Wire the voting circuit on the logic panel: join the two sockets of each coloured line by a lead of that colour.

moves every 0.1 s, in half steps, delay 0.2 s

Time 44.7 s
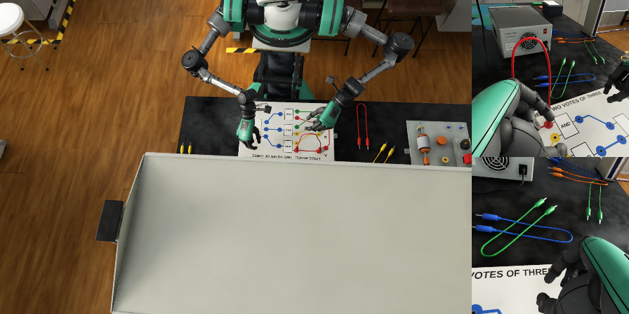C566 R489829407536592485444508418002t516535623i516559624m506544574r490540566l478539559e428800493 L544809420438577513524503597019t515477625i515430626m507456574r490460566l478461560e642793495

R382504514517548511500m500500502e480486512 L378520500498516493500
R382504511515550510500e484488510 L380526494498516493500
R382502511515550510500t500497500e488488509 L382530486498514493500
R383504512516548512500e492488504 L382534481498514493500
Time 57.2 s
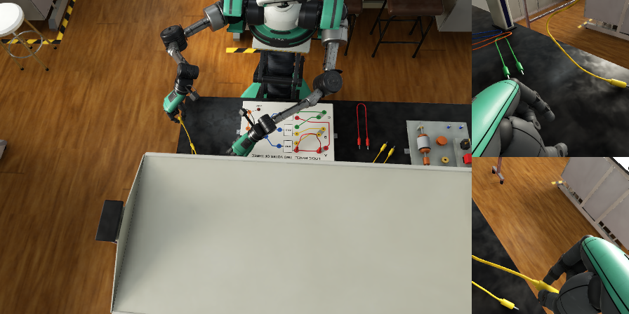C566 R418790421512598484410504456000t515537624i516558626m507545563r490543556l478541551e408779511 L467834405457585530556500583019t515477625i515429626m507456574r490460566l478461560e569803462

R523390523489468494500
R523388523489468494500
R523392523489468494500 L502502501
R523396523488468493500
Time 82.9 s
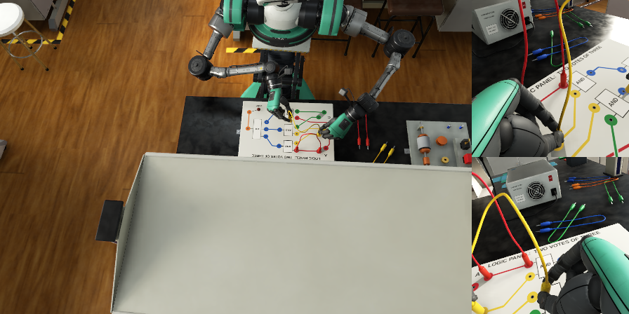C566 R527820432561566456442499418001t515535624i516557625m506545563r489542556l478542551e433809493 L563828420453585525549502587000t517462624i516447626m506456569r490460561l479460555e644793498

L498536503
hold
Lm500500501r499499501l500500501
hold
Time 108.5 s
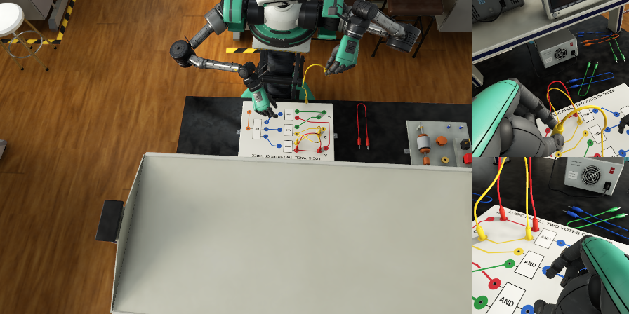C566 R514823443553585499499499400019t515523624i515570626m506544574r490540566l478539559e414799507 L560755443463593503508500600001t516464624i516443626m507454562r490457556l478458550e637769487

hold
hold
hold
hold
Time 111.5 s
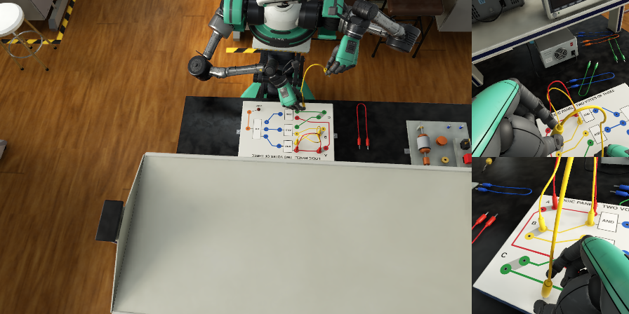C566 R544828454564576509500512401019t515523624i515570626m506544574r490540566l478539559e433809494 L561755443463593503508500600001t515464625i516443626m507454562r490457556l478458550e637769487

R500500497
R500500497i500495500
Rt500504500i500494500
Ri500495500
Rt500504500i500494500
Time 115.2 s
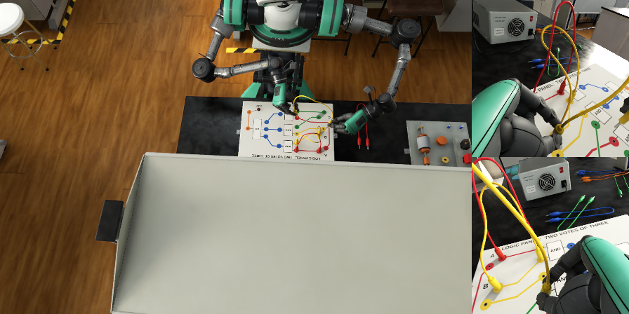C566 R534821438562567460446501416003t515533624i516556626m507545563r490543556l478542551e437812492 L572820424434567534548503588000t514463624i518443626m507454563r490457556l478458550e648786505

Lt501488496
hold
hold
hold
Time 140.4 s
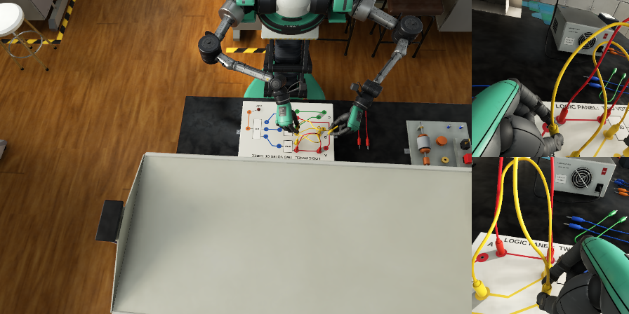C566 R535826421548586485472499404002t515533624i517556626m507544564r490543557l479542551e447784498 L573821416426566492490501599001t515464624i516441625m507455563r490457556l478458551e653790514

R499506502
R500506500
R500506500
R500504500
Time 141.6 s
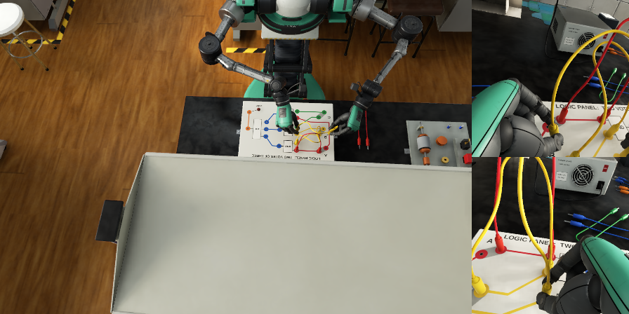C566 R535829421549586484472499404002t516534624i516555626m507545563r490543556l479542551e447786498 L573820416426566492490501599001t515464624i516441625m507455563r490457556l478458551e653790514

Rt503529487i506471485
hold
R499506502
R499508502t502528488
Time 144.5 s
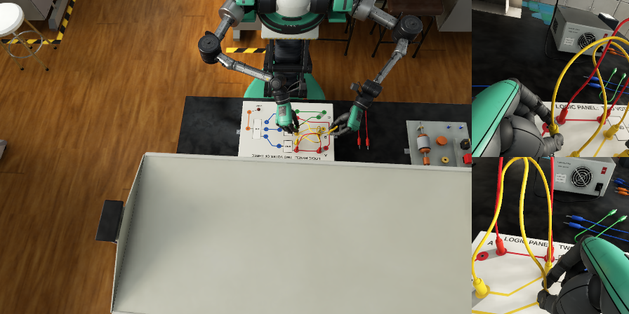C566 R535826422548586485472499404000t515536623i517553624m507544571r490540563l478540557e447785499 L573820416426566492490501599001t516464624i516441625m507455563r490457556l478458551e653790514

Rt500502500i500498499m500500498r499501498l500500498
Ri500497499 Lt500494499i501508498r500500501l501501501
R502502501
R500506500
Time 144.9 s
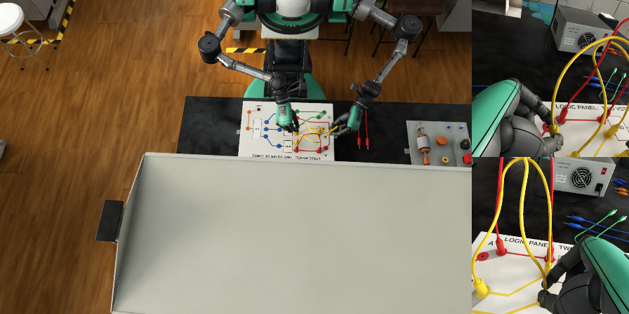C566 R535826422548586485472499404000t515537624i516553625m507544567r490541559l478541554e447785499 L573820416426566492490501599001t515464624i516441625m507455563r490457556l478458551e653790514

R499510502t500503499i501496499r500500501l501500500
R499514502i501495499
R499520502t500505499i501494498m500500499r500500499e501500498
R499522502t500506498i501492497m500501498l500501499
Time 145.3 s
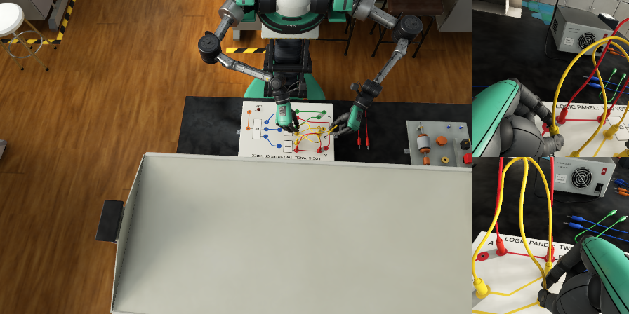C566 R535827422549586484472498404000t516537623i517553625m507544567r490542559l478540554e447785499 L573820416426566492490501599002t515465625i516441625m507455563r490457557l478459552e653790514

R499524502t500508498i501491497r500501498l500501498
R499526502t500509497i502490496m500501498r500501498
R499530502t500510497i502489496m500500498r500501498
R499534502
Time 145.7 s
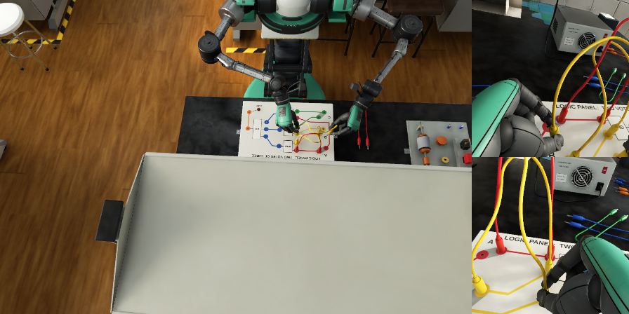C566 R535828422549586484472498404000t517537624i517553625m507545565r490542558l478541552e447785499 L573820416426566492490501599002t515465625i516441625m507455563r490457557l478459552e653790514

R499536502l500500499
R499538502
hold
hold
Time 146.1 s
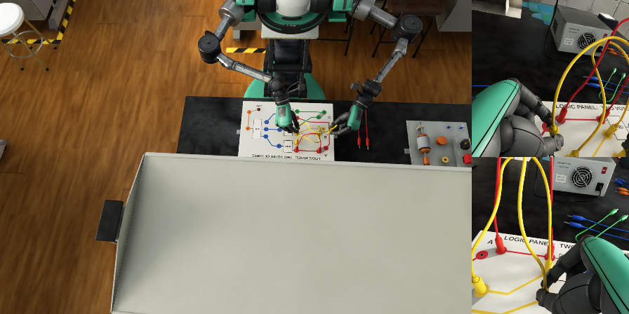C566 R535828422550585483472497404000t518537624i517553625m507545563r490543556l478541551e447785499 L573820416426566492490501599002t515465625i516441625m507455563r490457557l478459552e653790514

R499518502
R500502500t498509497
R500498500t498505498i500495497m500500502r500499502l501500501
Rt498497500i499505500m500499507r500497504l501498506
Rt498492500i498512500m499500507r500498508l501498505
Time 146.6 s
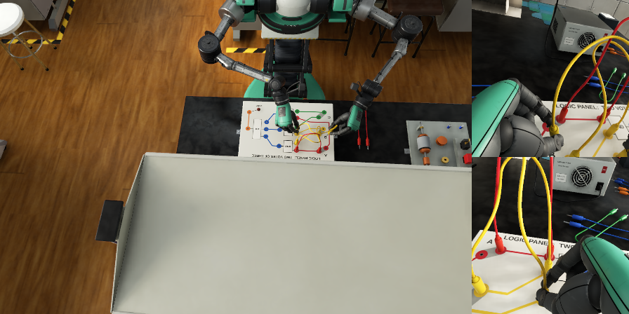C566 R535828422549586484472498404000t518537624i517553625m507545563r490543556l478541551e447785499 L573821416426566492490501599002t515465625i516441625m507455563r490457557l478459552e653790514

Rt498491501i498512501m499500504r500499507l501499506
Rm500500502
Rm500500502r500500502l500500502
Ri500501500m500500502r500500501l500500502
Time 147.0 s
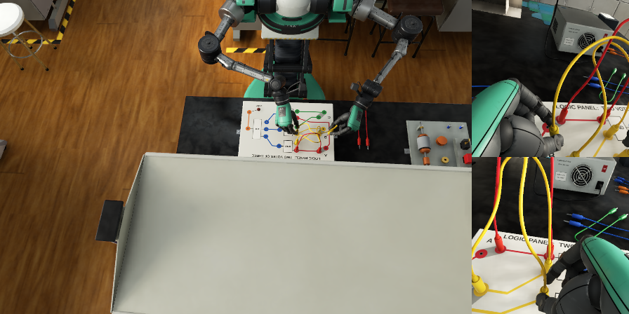C566 R535828422548586485472499404009t516530624i516563625m506544570r490540563l479539557e447785499 L573820416426566492490501599002t515465625i516441625m507455563r490457557l478459552e653790514

Rt500501500m500500502r500500501
R490492503t500501500m500500502l500500501 L499498504499506494500t501493498i501506498
R479486507 L498494509500512490500
R469478514498502499500m500500501 L498488516500520484500
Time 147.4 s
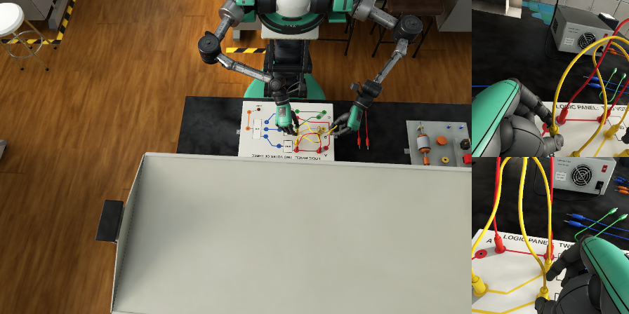C566 R535828422548586485472499404013t515528625i515566626m506544572r490540566l479539560e447785499 L573820416426567492490501600002t515465625i516441625m507455563r490457557l478459552e653790514

R465476521498506496500i500499500 L498488522498526480500e499484494
R472480532496512489500e463494524 L499486527497532478500
R485488542492520484500 L499486527499532476500
R492492549490524480500 L497486526500530477500
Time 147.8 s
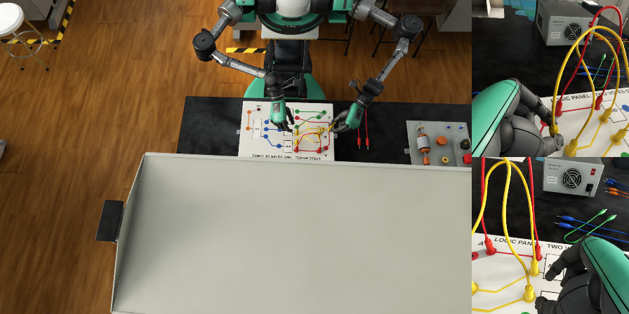C566 R528824425550585482469498405012t515528625i515566626m506544574r490540566l478539560e441784502 L573819420434575502506502600002t515464625i516441625m507455563r490457557l478459552e653789513

R493494551492526478500 L494494523500528480500
R493494551490526477500 L487512520500520484500
R494496549492524478500 L478532515499512492500
R496496538494518482500 L477540513
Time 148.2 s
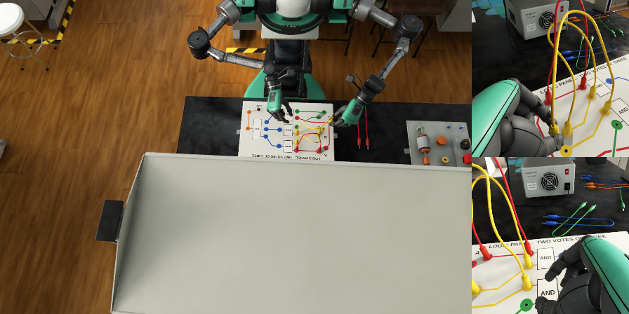C566 R527822435557575467452498412012t515528625i515566626m506544574r490540566l478539560e435787507 L572817425448584515527500596002t515464625i516441625m507455563r490457557l478459552e652787511

R499496524496512489500 L481532508
R500498513498506493500e498500503 L490518503
L497506500
R500500500500500500500
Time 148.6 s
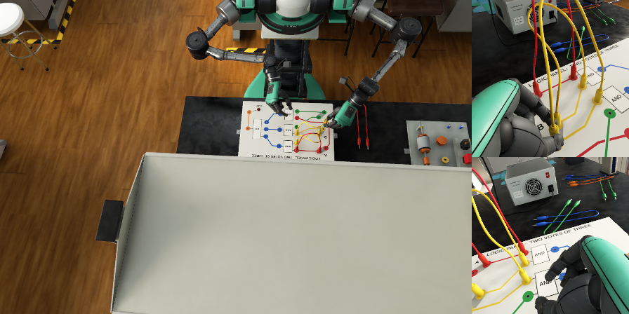C566 R526820441560567457442500419012t515528625i515566626m506544574r490540566l478539560e432791510 L568824428451586516530499595002t515464625i516441625m507455563r490457557l478459552e651788510

hold
L500500500
L500502500500500497500
L500504500501500496500
L500506500501500496500
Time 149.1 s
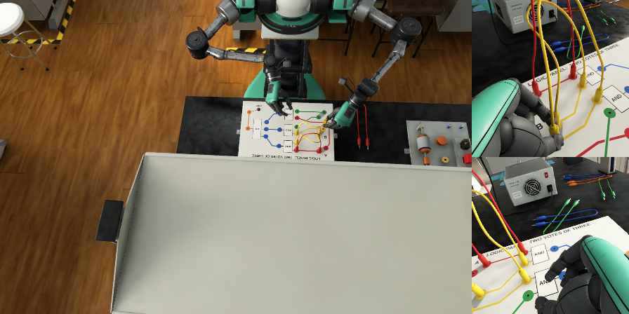C566 R526821441561567456442500419012t515528625i515566626m506544574r490540566l478539560e432790510 L568825427451586516530499595002t515464625i516441625m507455563r490457557l478459552e651789510

L500506500499500494500
L500506500499500494500
L500506500
L500506500500500497500
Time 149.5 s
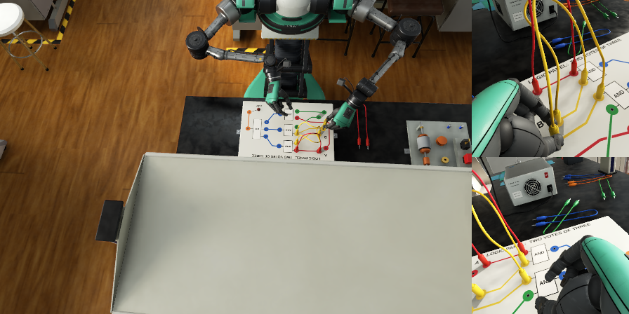C566 R526821441561567456442500419012t515528625i515566626m506544574r490540566l478539560e432790510 L568826427454587516530498595002t515464625i516441625m507455563r490457557l478459552e650789509

L499506502
L499506502
L499508502
L500506500
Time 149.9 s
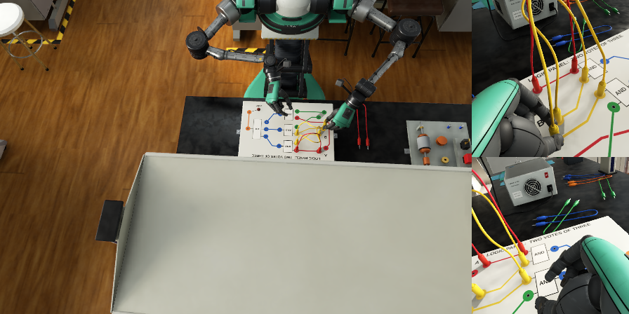C566 R526821441561567456442500419012t515528625i515566626m506544574r490540566l478539560e432790510 L568828427456588516530498595002t515464625i516441625m507455563r490457557l478459552e650789509

L500506500
L500506500
L500506500
L500508500
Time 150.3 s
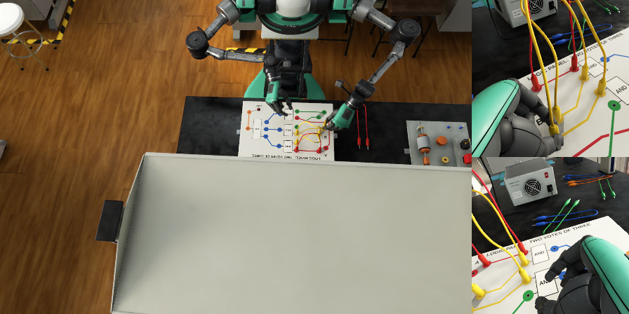C566 R526821441561567456442500419012t515528625i515566626m506544574r490540566l478539560e432790510 L568829427456588516530498595002t515464625i516441625m507455563r490457557l478459552e650789509

L502508501t501491497i501508497r500500499
Lt501489496i501510496l500500499
Lt501488496i502511496
L499506502t501487495i502513495
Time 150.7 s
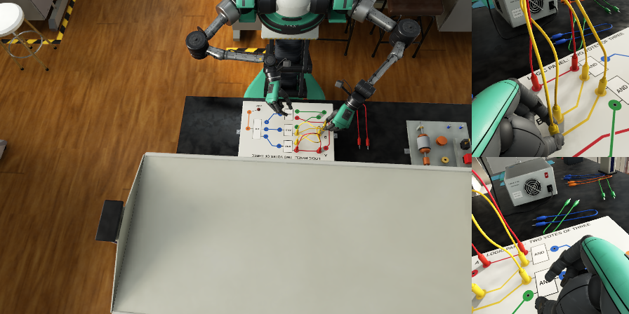C566 R526820441561567456442500419012t515528625i515566626m506544574r490540566l478539560e432790510 L568830427456588516530498595001t516464624i516441625m507455563r490457557l478459552e650789509

Lt501485495i502514495
Lt501481493i503519493
Lt503470486i506528486
Lt504467483i507532483
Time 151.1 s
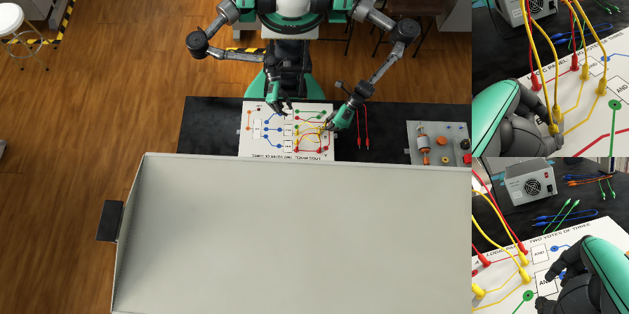C566 R526821441561567456442500419012t515528625i515566626m506544574r490540566l478539560e432790510 L568830427456588516530498595000t516464624i516442625m507455563r490457556l478459551e650790509

Lt504466483
L502506501i507532482
L502510501t503467483l500499500
L502514501m500500499
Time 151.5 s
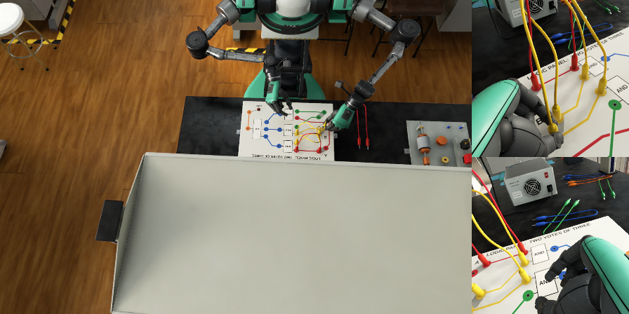C566 R526821441561567456442500419012t515528625i515566626m506544574r490540566l478539560e432790510 L568830427456588516530498595000t516462624i516442625m507455563r490457556l478459551e650790509

L500518503
L500520503
L500516500
L502518501
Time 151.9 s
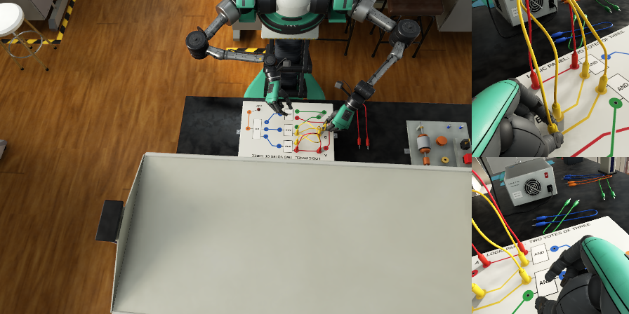C566 R526821441561567456442500419012t515528625i515566626m506544574r490540566l478539560e432790510 L568831427455588516530498595000t516462624i516442625m507455562r490457556l478458551e650790509

L502522501
L504524501
L504528501
L504530501
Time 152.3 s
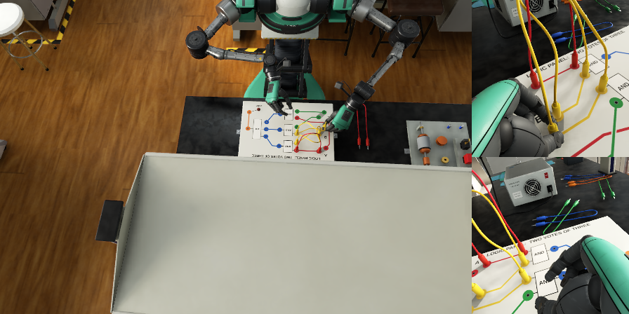C566 R526820442561566456442500419012t515528625i515566626m506544574r490540566l478539560e432790510 L568832427455588515530499595000t517462624i516442624m507455562r490457556l478458551e650790509

L503530502
hold
hold
hold
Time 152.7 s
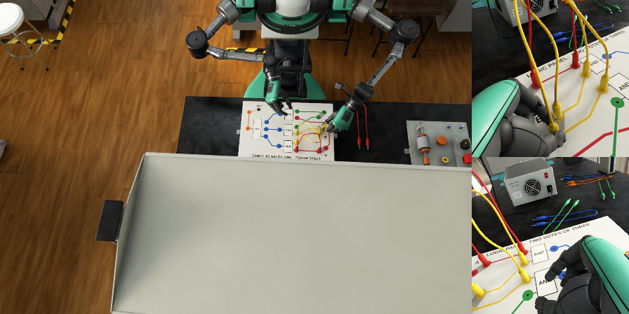C566 R526820442561566456442500419012t515528625i515566626m506544574r490540566l478539560e432790510 L568833427455588515530500595000t520462624i516443624m507455562r490457556l478458551e650791509

L502512504t500469485i506528486
L500500503t499479491i504519492
L500498503t499493498i501507498
R500498500 Lt500501500i498500500
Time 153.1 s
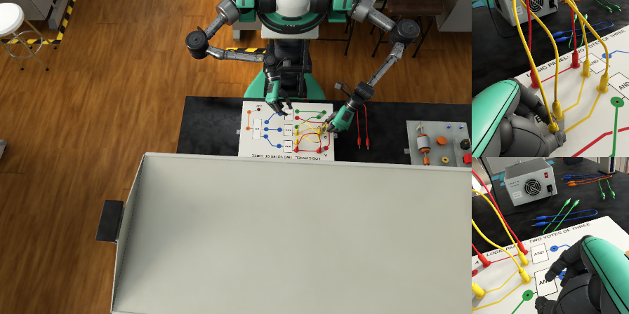C566 R526821442561567456442500419012t515528625i515566626m506544574r490540566l478539560e432790510 L568832427455588515530499595000t520462624i516442624m507455562r490457556l478458551e650791509

Li494499499
L499500502t501502500i498500499
Lt501502500i499499499
Lt501503500i499498500
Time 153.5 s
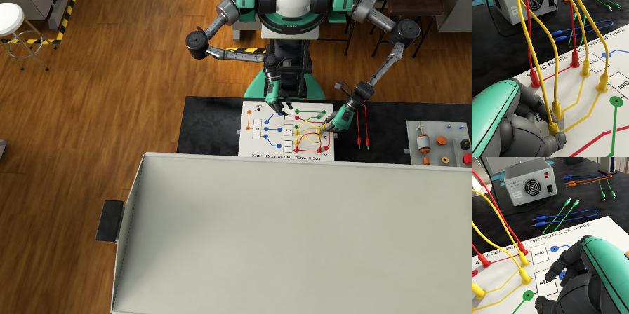C566 R526820441561567456442500419012t515528625i515566626m506544574r490540566l478539560e432790510 L568832427456588516530498595002t519464624i517440625m507455562r490457556l478458551e650791509

Li499498500
hold
L500496500t499503500m500500502r500501502l500501501
L500492500t497503500m500501505r500501504l501502503
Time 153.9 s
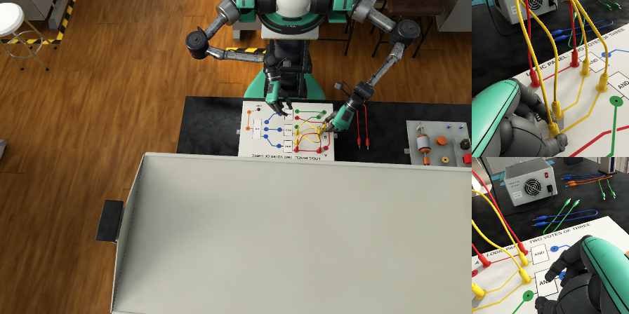C566 R526820441561567456442500419012t515528625i515566626m506544574r490540566l478539560e432790510 L568832427456588516530498595006t520467624i516438625m507455562r490457556l478458551e650790509

L500482500t496503500m500503506l501502506
L500472500t496498500i500500501m499501510r500501508l501502507
L501474498t497496500i500502501
L501484498
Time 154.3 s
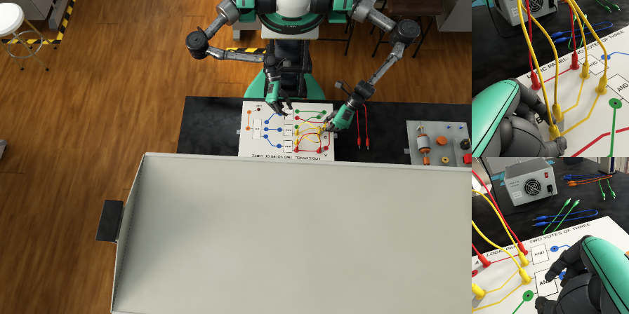C566 R526820441561567456442500419012t515528625i515566626m506544574r490540566l478539560e432790510 L568830427456588516530498595008t517470624i515437625m507457568r490459560l478460555e650790509

L500494500t499496500i500505500
Lt500497500i501506500
Lt500497500i501506500
Lt500497500i501506500
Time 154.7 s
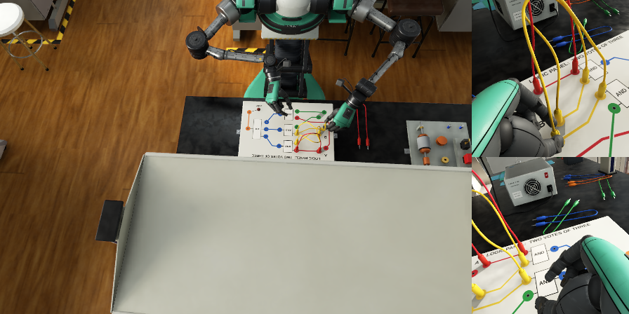C566 R526820441561567456442500419012t515528625i515566626m506544574r490540566l478539560e432790510 L569827427456588516530498595002t515465624i516440626m506456574r490459566l479461559e650789508

L500502500t500497500i501506499
L500504500t500496500i500501499
L502508501t500496499i500506498
L502512501t500492497i501510497m500500497r500500498l500500498e502496501
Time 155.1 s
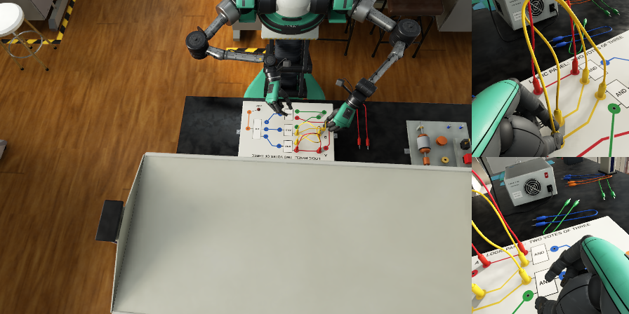C566 R526820441561567456442500419012t515528625i515566626m506544574r490540566l478539560e432790510 L569827427456588516530498595000t515463625i517446626m506456574r490459566l479461559e650789508

L502516501t501490496i502513496r500500497l501500497
L502520501t501489496i503513495m500500497
L502526501i502512495m500500497r500500497l501499497
L502530501m501500497r500500497
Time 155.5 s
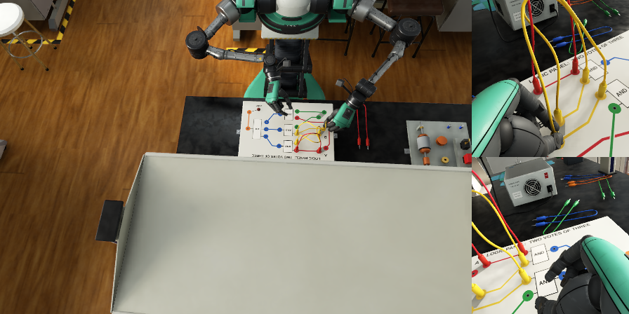C566 R526820442561566456442500419012t515528625i515566626m506544574r490540566l478539560e432790510 L568827427455588515530499595000t516463624i517447626m506456572r490459563l479461557e650788509

L502532501m501500497l500500498
L503536502m500500497r500500497l500500498
L503542502
L505544504t499492498i501507498m500500497r500499498l500499498
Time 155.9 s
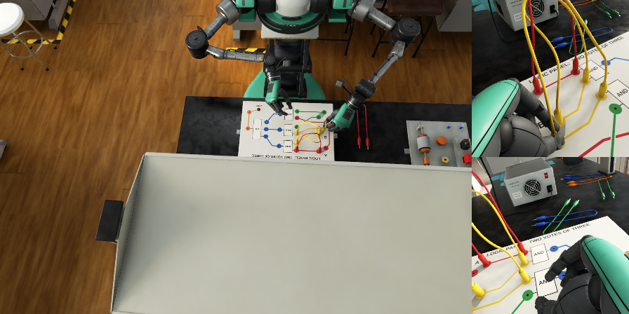C566 R526820442561566456442500419012t515528625i515566626m506544574r490540566l478539560e432790510 L568828427455588515530500595000t517464624i517448625m507456568r490460560l479460554e650789509

L506538505
Lm500499500l500499500
hold
L505538504m500500502r500500501l500500501
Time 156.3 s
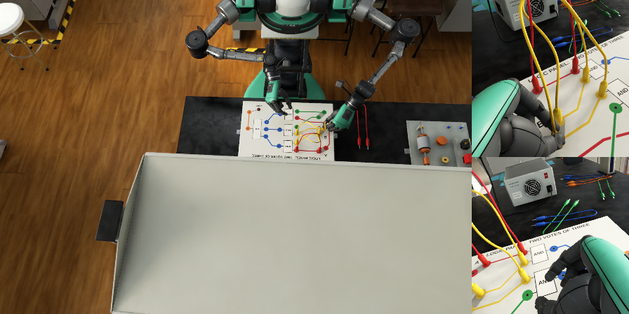C566 R526820442561566456442500419012t515528625i515566626m506544574r490540566l478539560e432790510 L568829427454588514530500595000t518464624i517448625m507456565r490459558l479459552e650790509

hold
L505534504
L503518502
L502504501i501506498l501500501
L500500500t498496499i500502499m500500502r500500502
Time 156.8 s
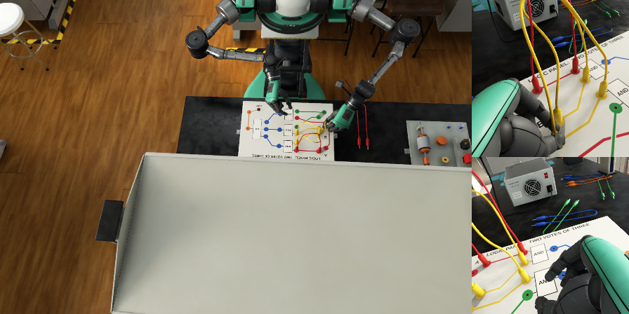C566 R526820442561566456442500419012t515528625i515566626m506544574r490540566l478539560e432790510 L568829426455588515530500595000t518464625i517448625m506456567r490459559l478459553e650790509

Lt498503499i499493500m500501505r500500503l500500503
Lt498507500i498487500m500500506r500500504l500500503
L502502501t498508500i498487500m500500505r499500504l500500503
Lt499506500i499491500r500500502
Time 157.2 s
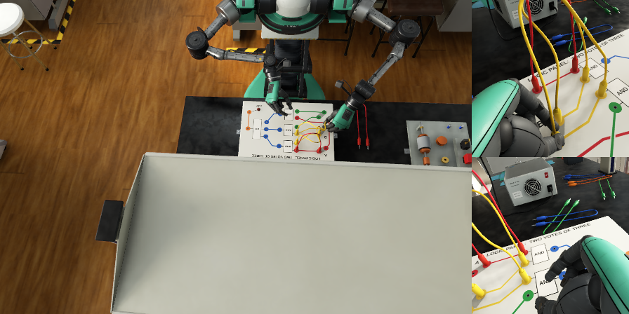C566 R526820441561567456442500419012t515528625i515566626m506544574r490540566l478539560e432790510 L568829427456588516530498595000t516465624i516445625m507457570r490459561l479459555e649789508

Li500497500r500500502l500500502
Ll500501501
R497500500 Lr500501501
R483496499501498506500 L503498500r500501501l500501501
